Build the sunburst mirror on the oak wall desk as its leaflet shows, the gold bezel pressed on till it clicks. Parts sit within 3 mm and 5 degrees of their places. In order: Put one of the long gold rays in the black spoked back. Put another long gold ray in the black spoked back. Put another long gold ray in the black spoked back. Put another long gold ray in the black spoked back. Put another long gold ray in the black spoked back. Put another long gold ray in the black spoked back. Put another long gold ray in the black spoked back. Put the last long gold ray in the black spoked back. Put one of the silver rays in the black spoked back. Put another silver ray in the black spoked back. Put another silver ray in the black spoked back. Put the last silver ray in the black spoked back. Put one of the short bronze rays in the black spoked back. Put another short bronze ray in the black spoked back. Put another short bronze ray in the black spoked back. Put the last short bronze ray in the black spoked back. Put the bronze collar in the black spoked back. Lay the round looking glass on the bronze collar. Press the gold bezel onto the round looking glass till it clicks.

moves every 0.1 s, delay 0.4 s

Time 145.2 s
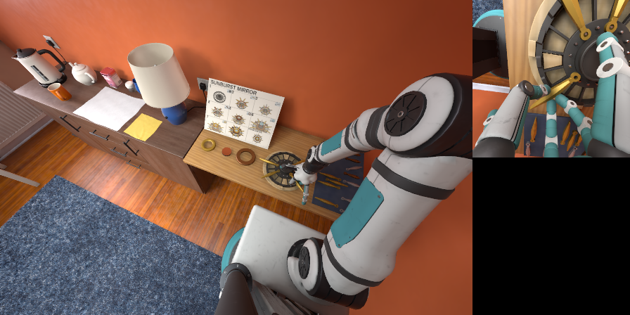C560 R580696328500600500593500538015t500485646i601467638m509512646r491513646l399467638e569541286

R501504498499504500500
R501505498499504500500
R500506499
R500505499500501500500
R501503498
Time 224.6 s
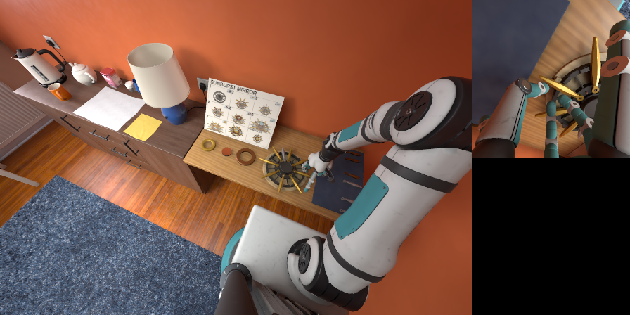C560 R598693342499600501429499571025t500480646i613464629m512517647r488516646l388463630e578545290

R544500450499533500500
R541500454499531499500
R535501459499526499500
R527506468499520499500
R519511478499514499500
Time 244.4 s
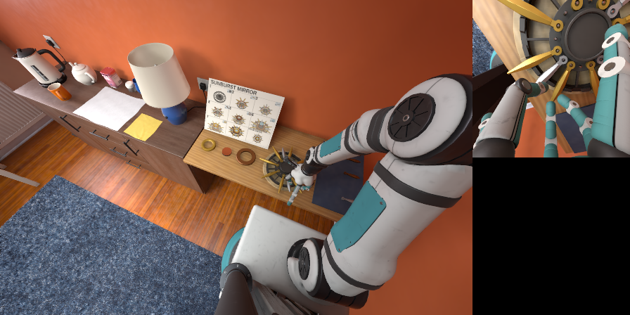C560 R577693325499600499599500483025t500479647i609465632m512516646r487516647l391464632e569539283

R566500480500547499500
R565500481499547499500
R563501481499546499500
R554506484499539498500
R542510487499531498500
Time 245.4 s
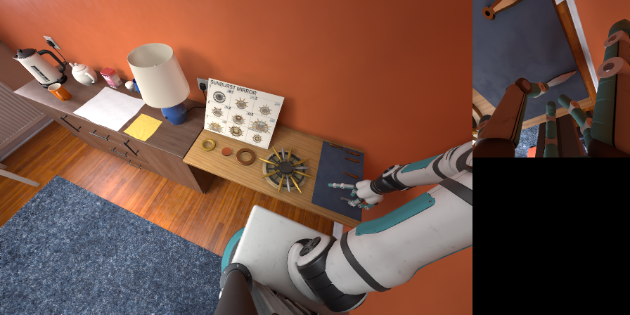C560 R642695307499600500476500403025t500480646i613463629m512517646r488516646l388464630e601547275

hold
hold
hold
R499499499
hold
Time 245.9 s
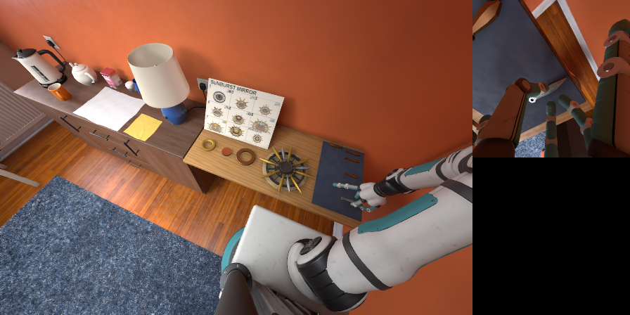C560 R647699306500600500463500407025t500480646i613463629m512517646r488516646l388464630e604549275

R499499500
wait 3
R499503499
R499507499
R499509499
R499509499
R499507499
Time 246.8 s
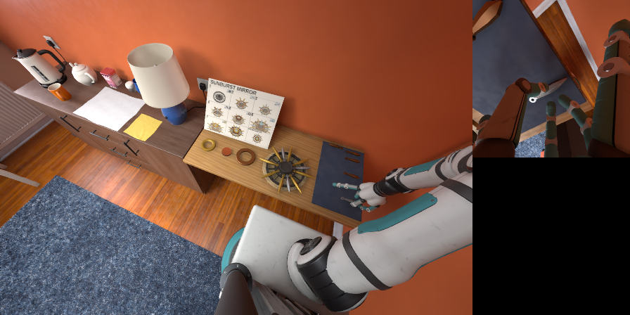C560 R647699306500600500463500407025t500480646i613463629m512517646r488516646l388464630e604549275

R500505500
hold
hold
hold
Rt500502500m498498500r502498500
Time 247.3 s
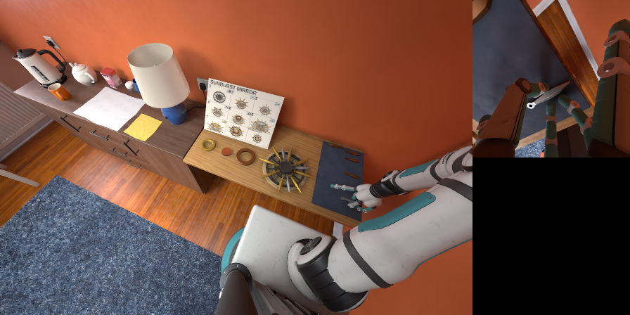C560 R647703306500600500463500407025t500480646i613463629m512517646r488516646l388464630e606551277

R499500499t500504500m497497500r502497500
R499501499
Rt500504500m497496500r503497500
Rt500502500m498498500r501499500
Rt500502499i499501501m498498499r502498499l502500502
Rt500502498i497501503l505501505
Rt500503498i496502504m498497498l506502505
Rt500503499i496501504r501498499l503501503
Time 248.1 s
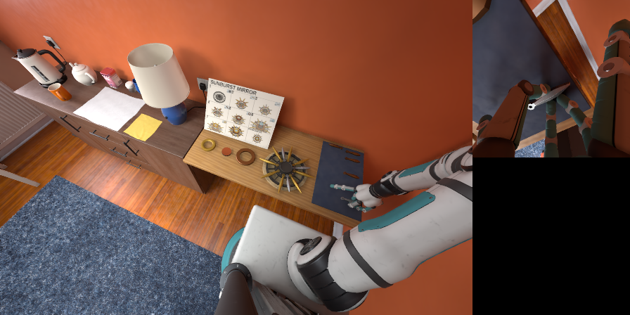C560 R647704306500600500463500407018t500484646i613463629m511514647r490514646l388464630e607552278

Rl503501502
Rm498498499l503501502
Rr500497499l503501502
Ri499501501l504501503
R500496499
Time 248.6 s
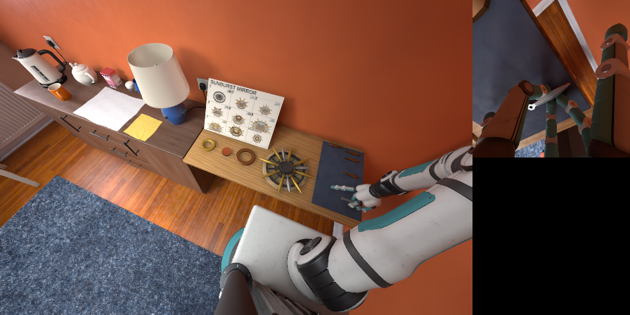C560 R647704306500600500463500407016t500485646i610464632m510514646r491513646l393465634e606552278

R500488499
R500479499
R499472499500499500500
R496477500500497500500
R493489503500494500500
R488497506500487501500
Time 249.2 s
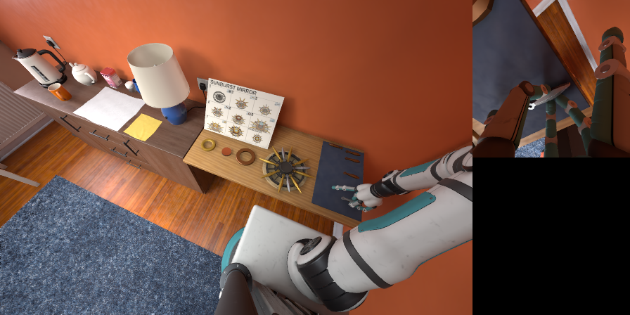C560 R647702306500600500463500407016t500485646i607466635m509514646r490513646l398467638e605551276

R480499509500479501500
R470499513500470500500m500498500
R460499517501462500500
R453499519501455500500
R450500521500450500500
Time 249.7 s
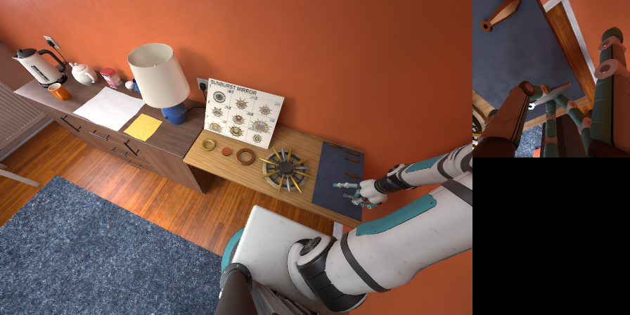C560 R644693307500600500474500404016t500485646i607466635m509514646r490513646l398467638e599545274

R448500523500447501500
R447499524500446501500
R446499523500446501500
R446499523501446501500
R447499524501447501500
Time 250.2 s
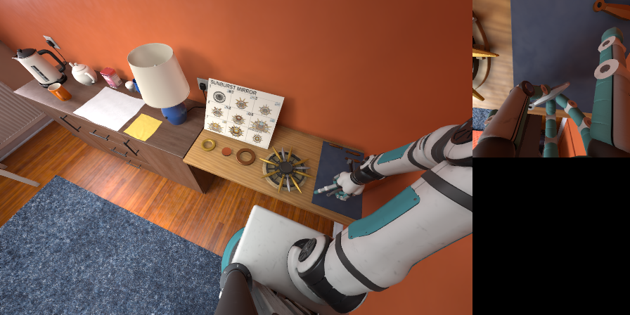C560 R622693317501600500548499412016t500485646i607466635m510513647r490513646l398467638e588542279

R447499524500447501500
R447500524500446501500
R447500523500446501500
R448499523500447501500
R449499522500449502500
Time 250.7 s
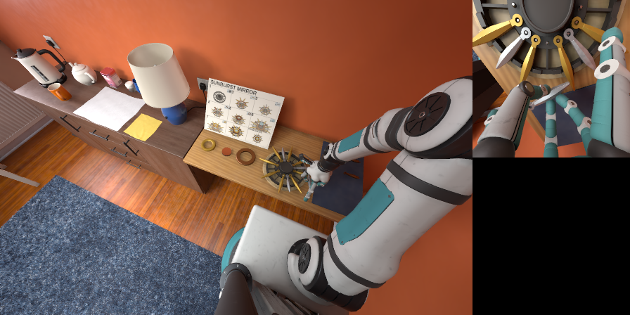C560 R592693331501600500600499497016t500485646i607466635m510513647r490513646l398467638e574541285

R454499521500453502500
R461499518501459501500
R469501514501468501500
R478503509500478501500
R487505506500486501500m499497498
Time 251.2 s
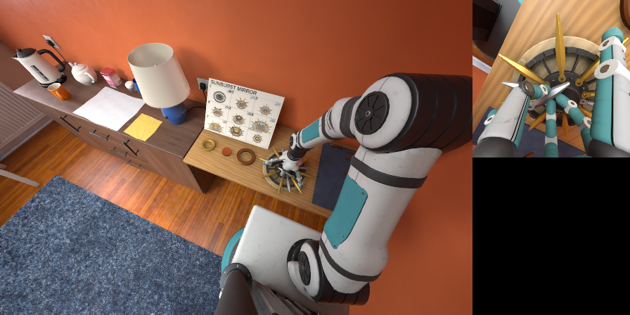C560 R566693343501600499562500578016t500485646i607466635m510513647r490513646l398467638e560543291

R494504502500493501500
R498502500
R500501499501500500500
hold
hold
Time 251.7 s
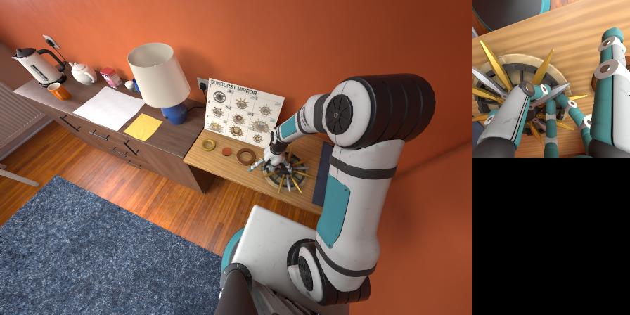C560 R547695351500600499502501600016t500485646i607466635m510513647r490513646l398467638e553546296

hold
Rt500503498m500498499
hold
R501499498
hold
hold
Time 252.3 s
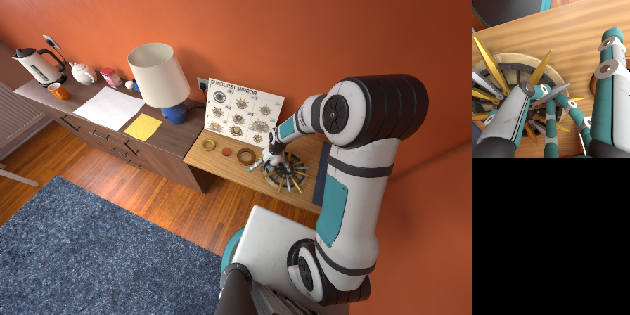C560 R547696351500600500500500600016t500485646i607466635m509513646r490513646l398467638e552547296

R501498499
hold
R501499499
R500501499500499501500
R500503499
R501505499500499501500
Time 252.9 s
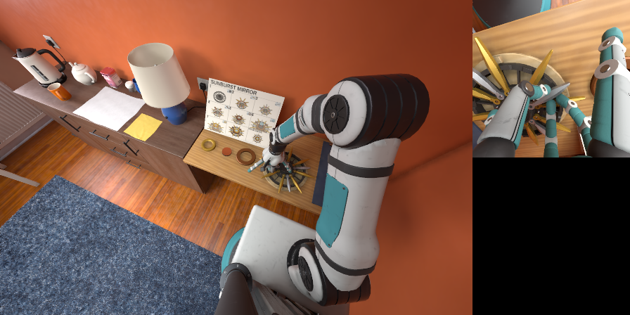C560 R547695351500600500501500600016t500485646i607466635m510513646r490513646l398467638e553547296

R501505499
R500503499
R500502499
hold
hold
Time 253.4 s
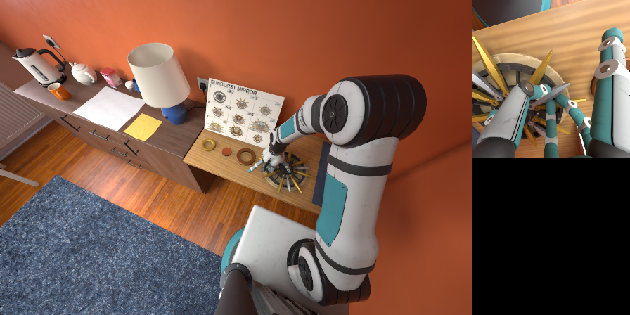C560 R547697351499600500499500600016t500485646i607466635m510513646r490513646l398467638e553548298

R500500499500500501500
hold
hold
R500500498
R500500498500501501500
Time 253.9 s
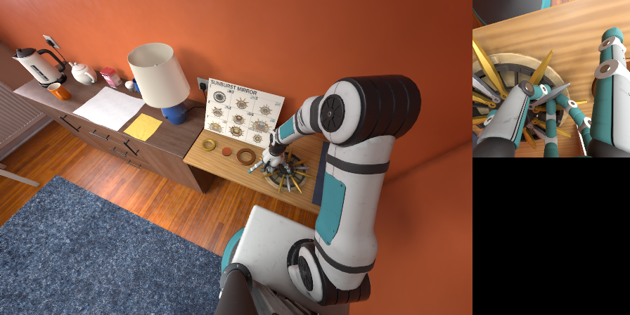C560 R547698351499600500499500600016t500485646i607466635m510513646r490513646l398466638e553549299

hold
Rm500499500
hold
hold
Rt500502500r500499500l501500500
Rt500499500m500500499r500499500l500499500
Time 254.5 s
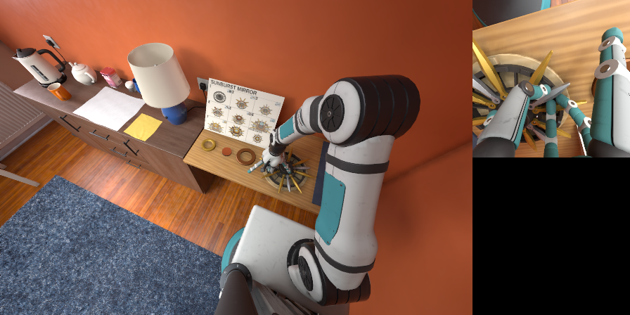C560 R547698351499600499500501600016t500485646i607466635m510513646r490513646l397467637e553549299

Rr499500500l500500501
Rm501501500r499501500
Rt500499500l501500500
Rm501502501r499502500l504501503
Rt500498500m501501500l505502503
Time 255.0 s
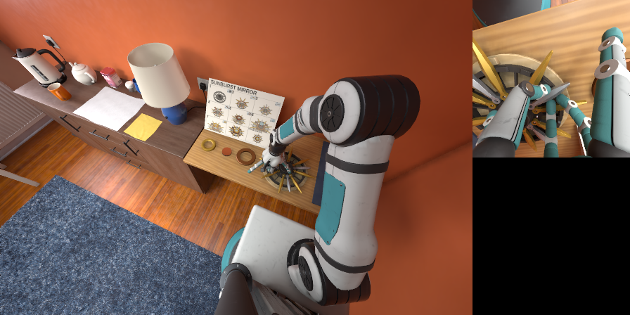C560 R547699351499600499500501600017t500484646i607466635m510513646r490513646l397467637e553549299

Rm501501500l500500499
Rl503501501
Rl500500499
Rl501500501
R500499498501500500500l499500500
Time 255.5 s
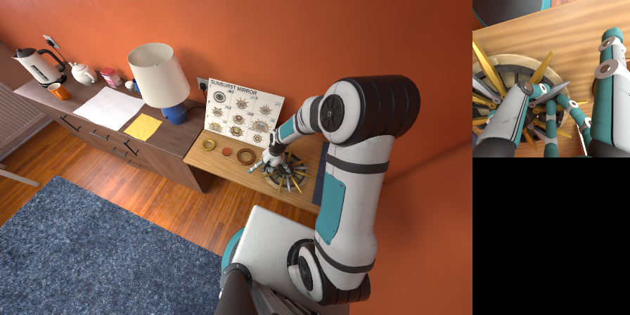C560 R547698351499600499500501600020t500482646i607466635m511515646r489514646l397467638e553549299

Rl499500500
Rl502500501
hold
R501497499l503501502
R501493499
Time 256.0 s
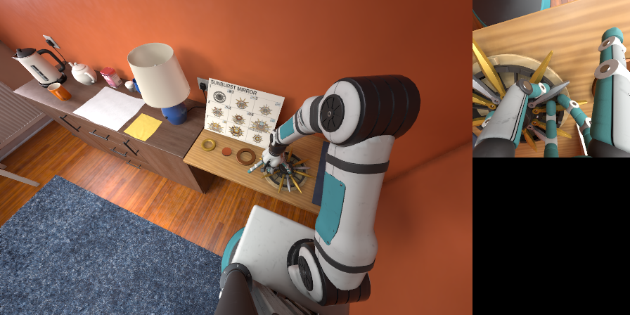C560 R547699351499600499500501600022t500481646i607466635m512515646r489515646l396466636e553549299

R501488499i501500499l500500501
R502485499t500499500i503499497m500501500r499501500l495498496
R508488498500501500500i505498496l493497494
R517494498500502500500t500499500i505498496l496498496
R530498497500503500500r500501500l492497493
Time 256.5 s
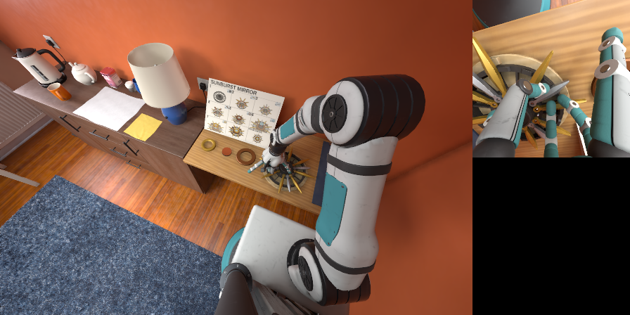C560 R547697351499600500500500600022t500481646i607466635m512515646r489515646l397467638e553548298

R543499495500505500500t500499500i502499498
R555499494500506500500l493498494
R564499493500507500500
R569499492500507499500
R570499492500507499500
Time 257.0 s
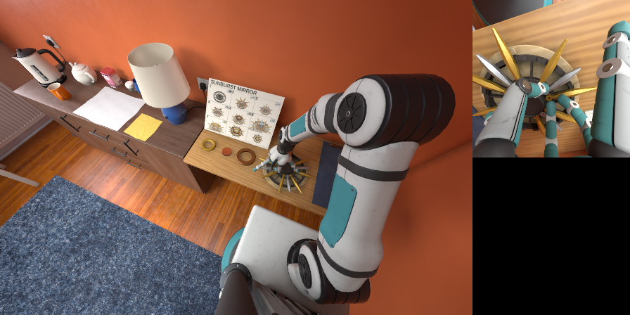C560 R557693350499600500504500600024t500480646i612464631m512516646r488516646l392465634e557545294

R570500493500508499500
R571500493499508499500
R572499493499507498500
R571499492500507498500
R571499492500508499500
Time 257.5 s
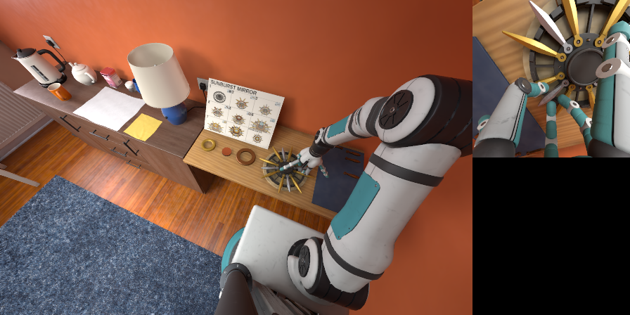C560 R589693347498600500516500599024t500480646i611464631m512516646r488516646l387463629e573546293

R571499493500508499500
R567499494500507499500
R560499494500506499500
R549503495500505499500
R536509496500504498500
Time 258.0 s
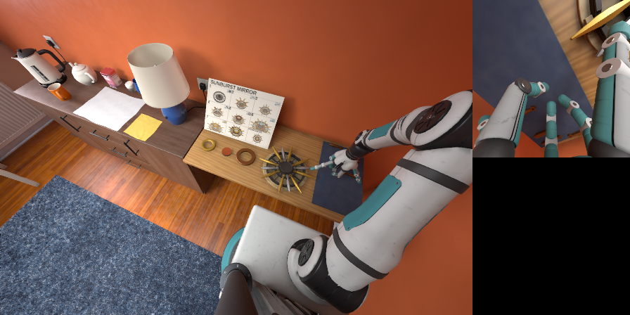C560 R632693343498600500532501595024t500479646i611464631m512516646r488516646l387463629e592551291

R523511497500503498500
R512510499
R504506499
R500503499
R500500499500500500500
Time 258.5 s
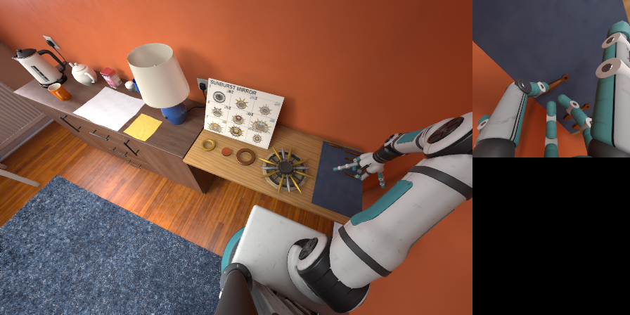C560 R659696341499600500541500591024t500480646i611464631m512516646r488516646l387463629e606561290

hold
hold
hold
R499499500
R498498500
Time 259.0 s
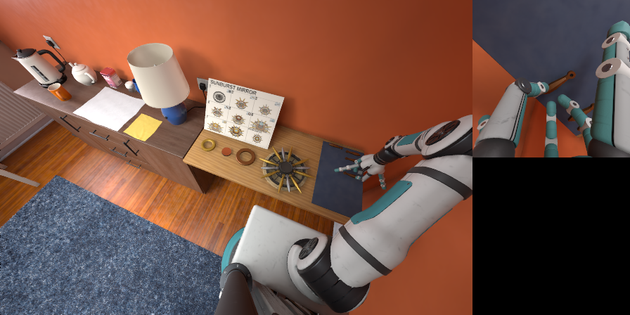C560 R661698341500600500541500591024t500480646i611464631m512516646r488516646l387463629e609564291

hold
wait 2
R499503499
R499507499500501500500
R499510499
R499510499
